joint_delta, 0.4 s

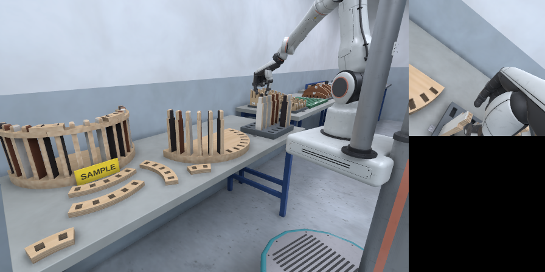R joints 21 10 108 28 41 -74, 636 -119 243, 1 0 -100, 97 26 1, 24, tips 21 35 176, 21 99 178, 9 62 105, -14 57 94, -30 56 85. Torso joints 531. Base. Camera -341 849 402, 83 -47 -31, -50 -87 -2

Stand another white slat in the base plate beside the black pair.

R499512506520484486493t501507499i501493499m500500499r500500500l500500499 B500500500
